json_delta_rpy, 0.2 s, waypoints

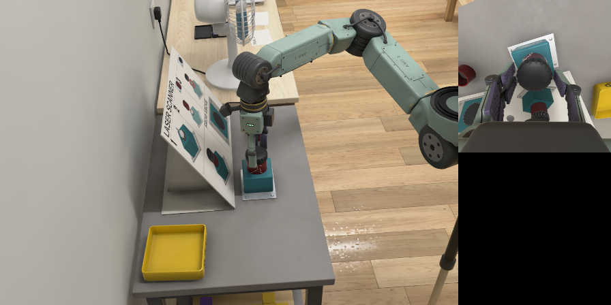R 685 30 116, 0 0 -100, -1 100 0, 65. Base. Camera 438 976 954, 24 -72 -65, -96 -26 -7

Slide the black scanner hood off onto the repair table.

{"arm": {"position": {"x": 0.1, "y": 0.1, "z": -0.2}, "rotation": {"roll": -0.1, "pitch": 0.0, "yaw": -27.1}}}
